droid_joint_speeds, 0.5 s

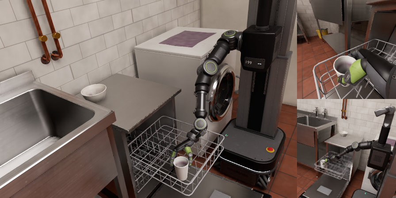R joints 72 11 47 40 29 31 -10, 692 -121 335, 55 38 -74, 57 -82 0, 63, tips 16 13 113, 24 96 111, 6 88 114, -11 88 111, -29 97 91. Torso joints 565. Camera 1365 338 1175, -64 -59 -50, -62 78 -12

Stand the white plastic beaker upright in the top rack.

[0.00, 0.00, 0.00, 0.00, 0.00, 0.00, 0.00, 0.22, 0.000, -0.016, 0.001, 0.001, 0.003, 0.001, 0.000, 0.015, 0.000, 0.000, 0.006, 0.000, 0.000, 0.000, 0.000, 0.000]
